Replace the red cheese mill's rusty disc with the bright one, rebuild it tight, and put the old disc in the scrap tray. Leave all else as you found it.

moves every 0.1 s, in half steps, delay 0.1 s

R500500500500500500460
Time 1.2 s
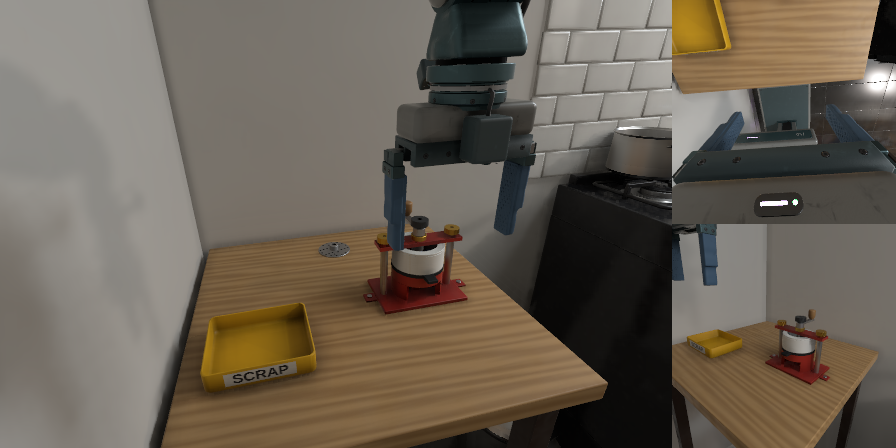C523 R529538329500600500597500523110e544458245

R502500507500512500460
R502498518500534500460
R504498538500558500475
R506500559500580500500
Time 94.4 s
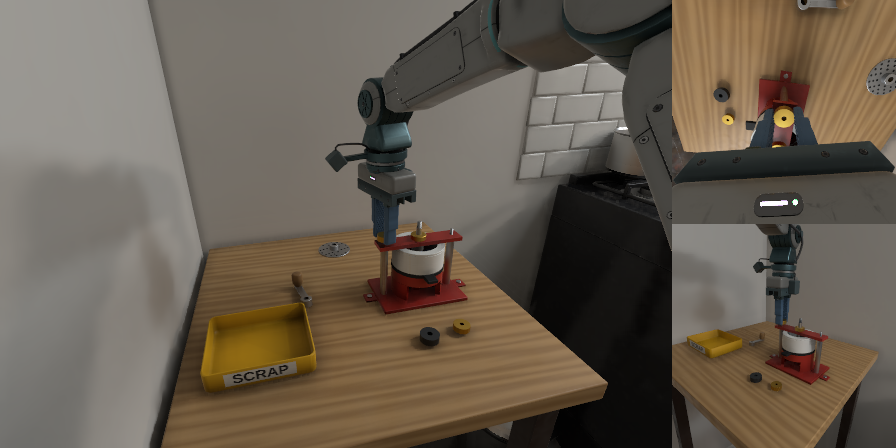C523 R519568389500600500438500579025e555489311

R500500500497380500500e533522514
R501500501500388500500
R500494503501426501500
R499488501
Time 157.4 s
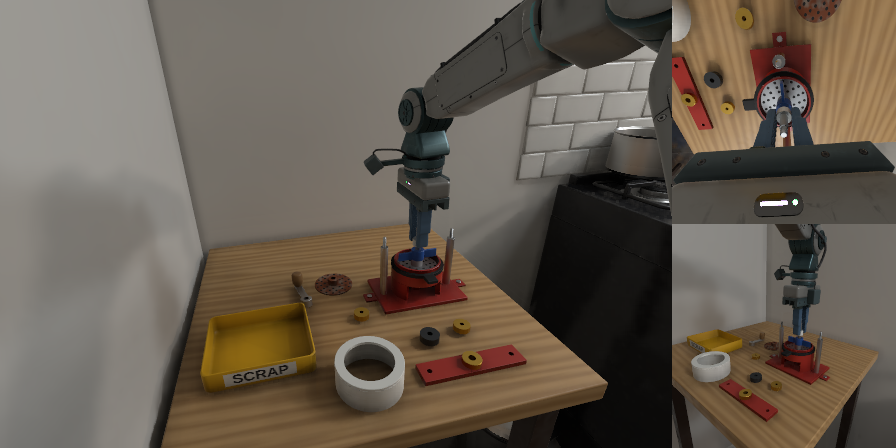C523 R535575393500600500477500597019e562486314

hold
hold
hold
R500504500499500499513
hold
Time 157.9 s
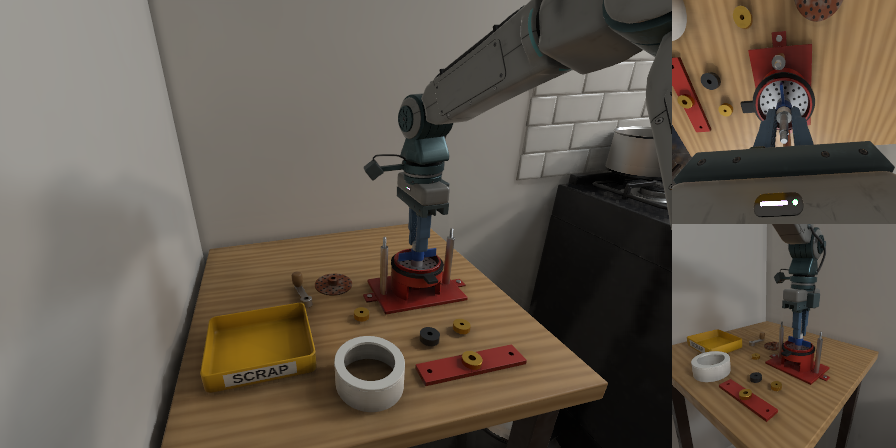C523 R535575393500600501477499597019e562487315

hold
hold
R500496500
R500482500
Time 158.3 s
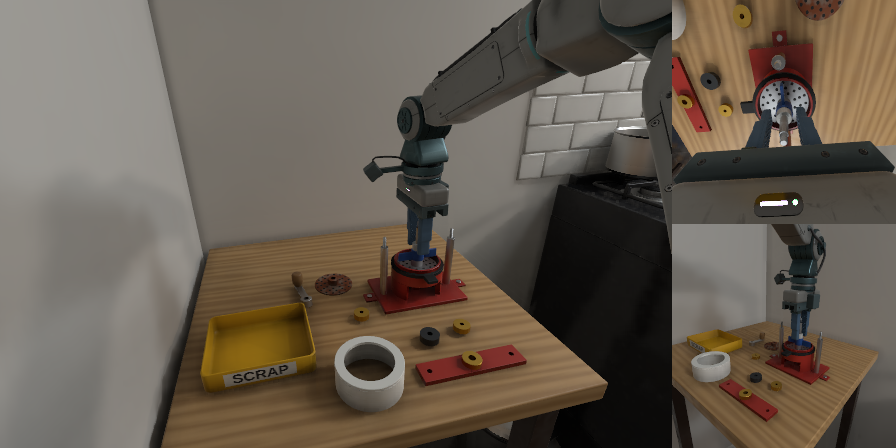C523 R535575393501600500477500597032e562487315

R500462500
R500436500
R498420496500500500540
R492422482500500500540
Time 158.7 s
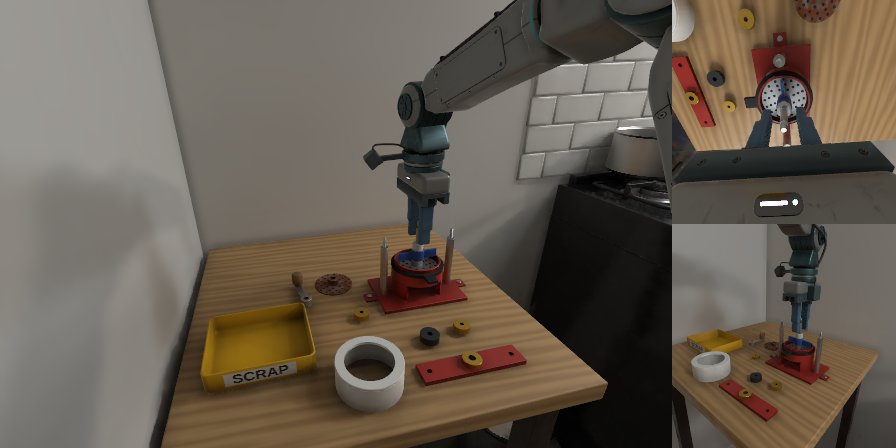C523 R535566393501600500477500597032e561483311

R481442461499500501540
R466476435499500501540
R457506413500500500538
R452530401
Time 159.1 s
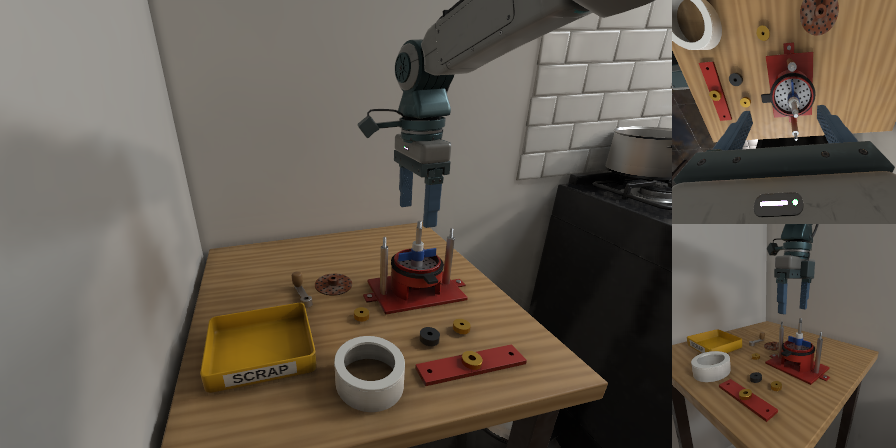C523 R531557384500600500477500597110e559475301

R450542402e485464444
R452550407
R453554408
R453556408
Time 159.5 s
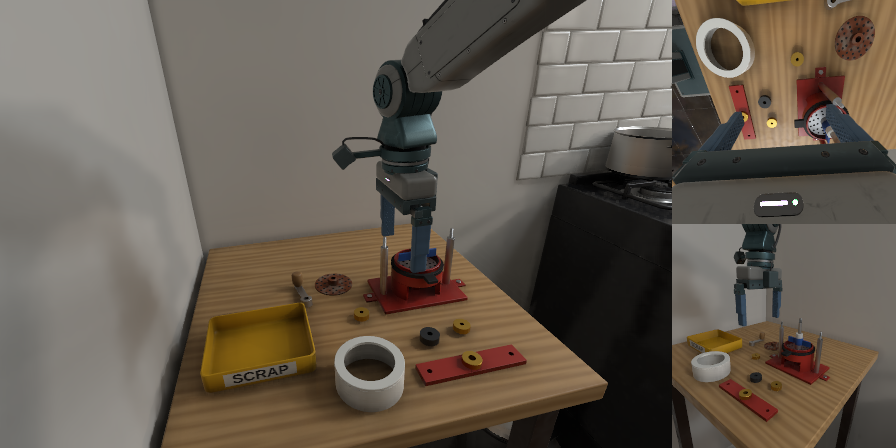C523 R521566364500600500477500597110e555468291

R455560412
R457564416
R460564422
R470554441
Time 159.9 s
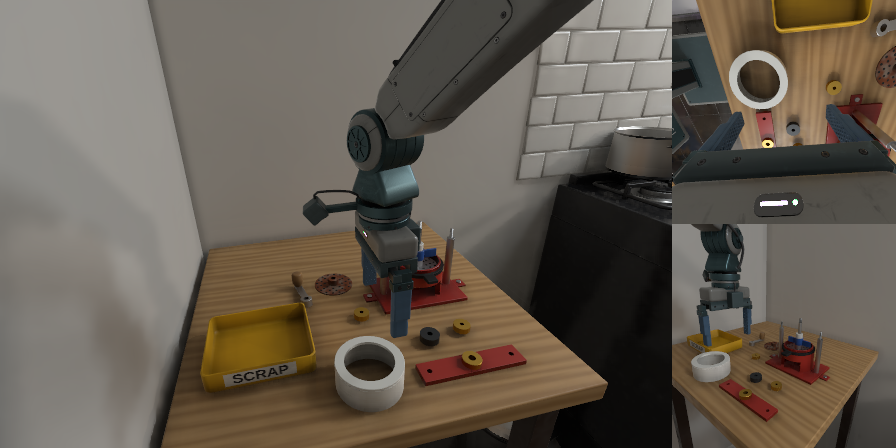C523 R512578346501600500477500597110e550466287

R481540461
R492524482
hold
hold
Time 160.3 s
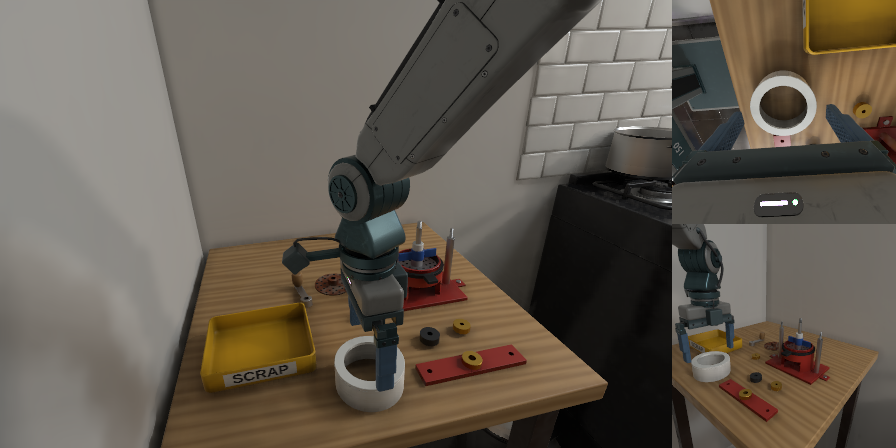C523 R508586339500600500477500597110e548467289

hold
hold
R500516500
R500532500
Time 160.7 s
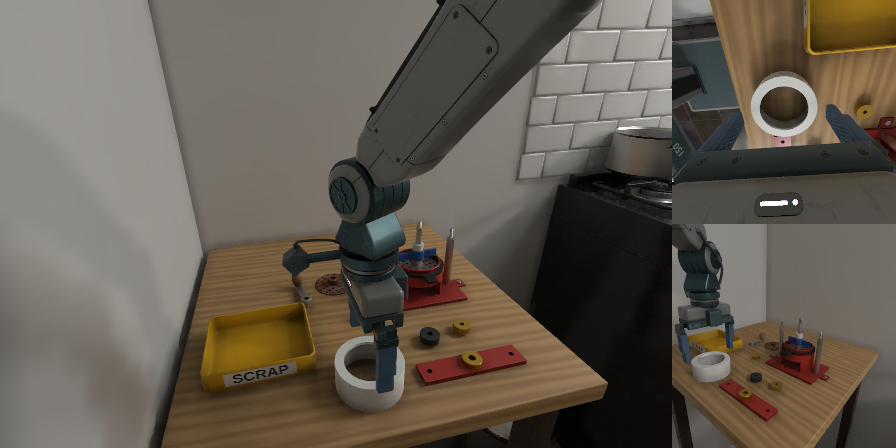C523 R509588339500600500477500597110e548467289

R500540500
R500532500
R500520500
hold
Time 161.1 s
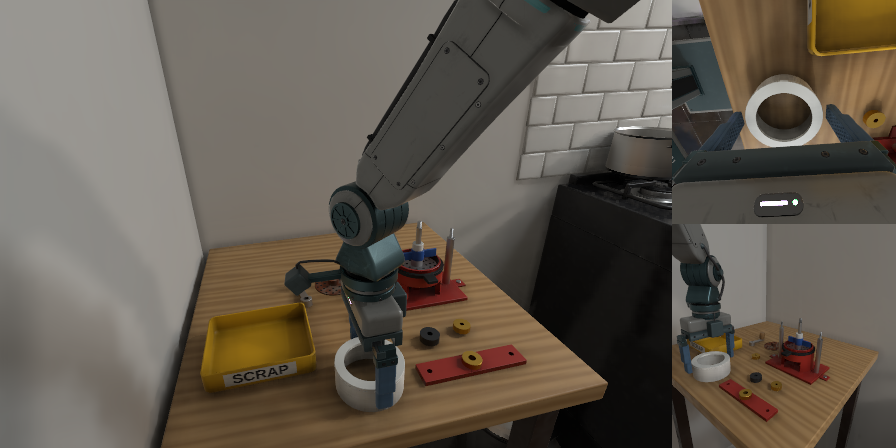C523 R508593339500600500477500597110e548470294

hold
hold
R500500500500500500475
hold
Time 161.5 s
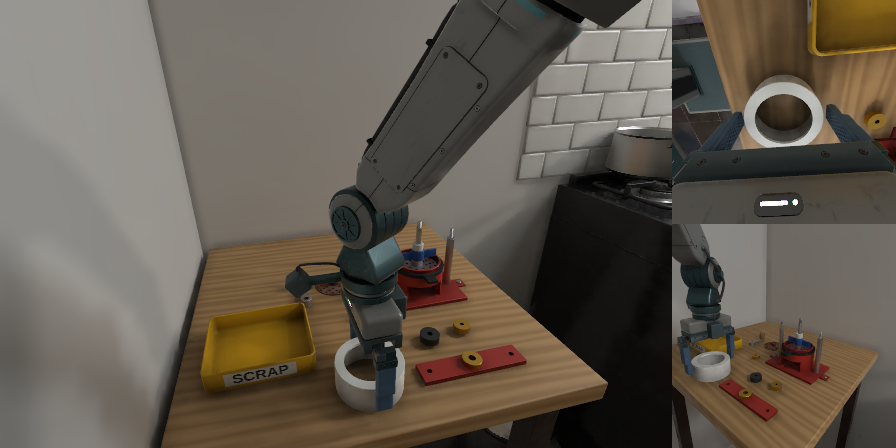C523 R508593339500600500477500597096e548470295

hold
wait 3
R500484500
R501464501
R509436514
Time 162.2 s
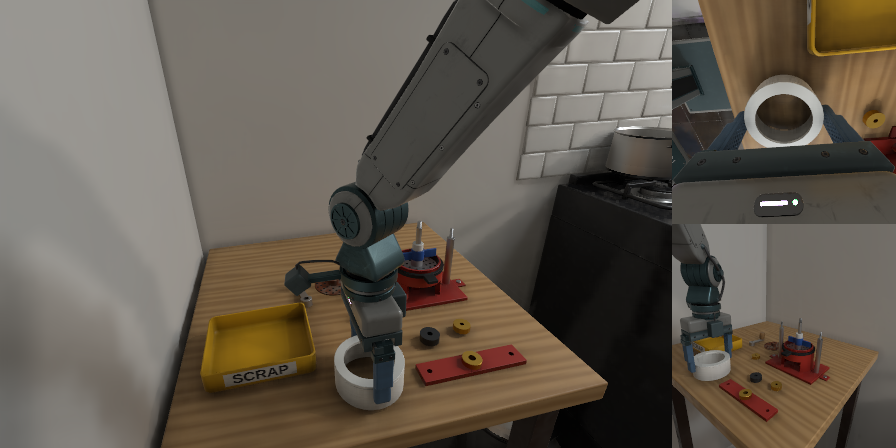C523 R509590339500600500477500597096e548468292

R516416530
R524410551
R532414566
R539422577
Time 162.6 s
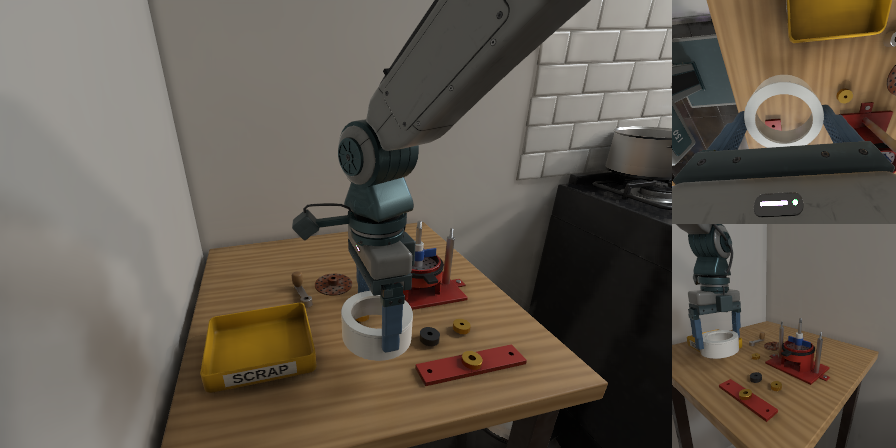C523 R513573348500600500477500597096e551465285

R543428581
R545436585e529516531
R545440588
R548446593
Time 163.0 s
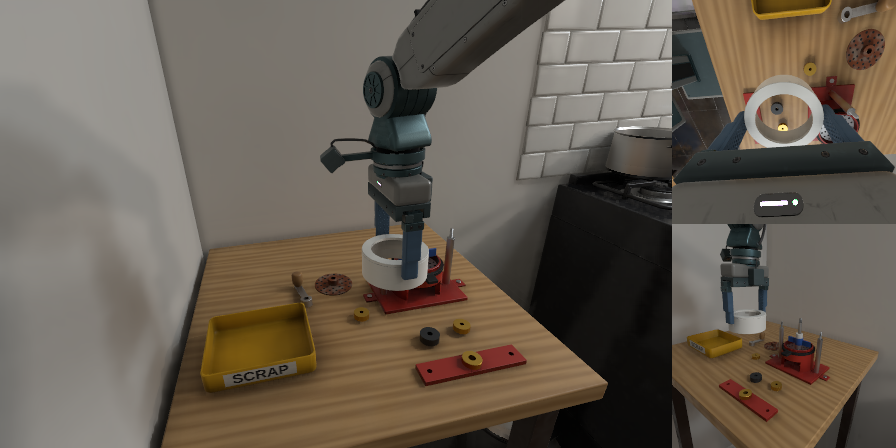C523 R522559365500600500477500597096e556468291

R548452593
R548460596
R548472596
R540498581
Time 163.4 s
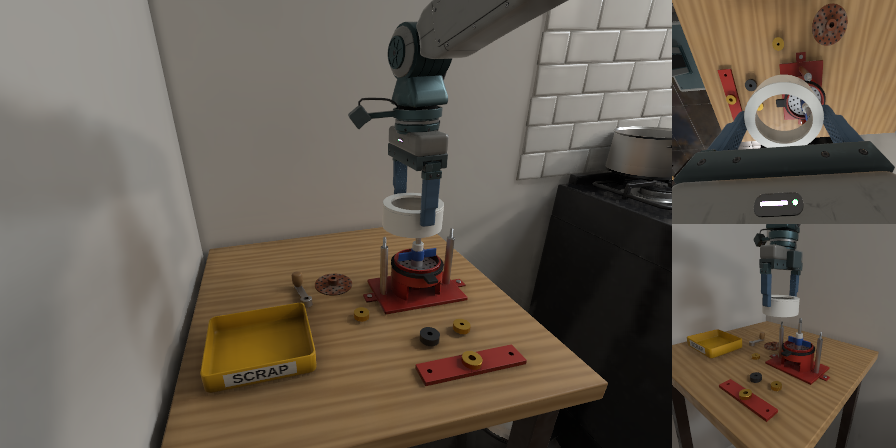C523 R532550385500600500477500597096e560476303

R530524559
R516548530
R503562511
R500572500
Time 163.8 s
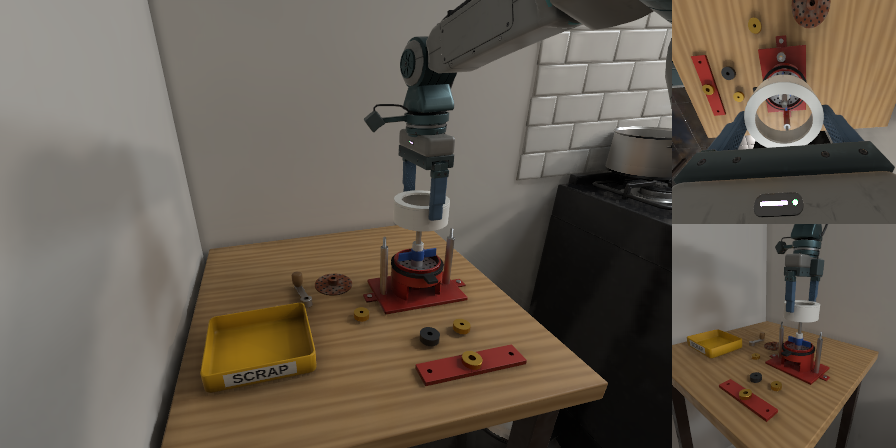C523 R535559393500600500477500597096e561483311

R499572499
R499558499
R500538500
R501516499
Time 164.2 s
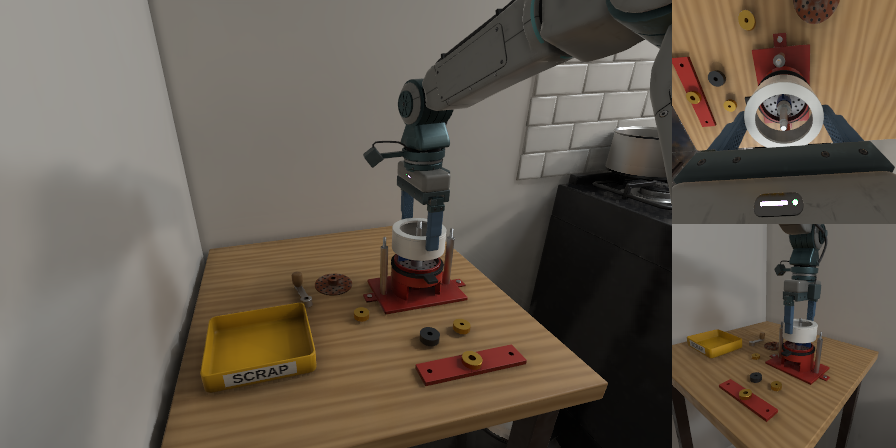C523 R535571393500600500477500597096e562485313

hold
R500500500
hold
R500502500
R499508499
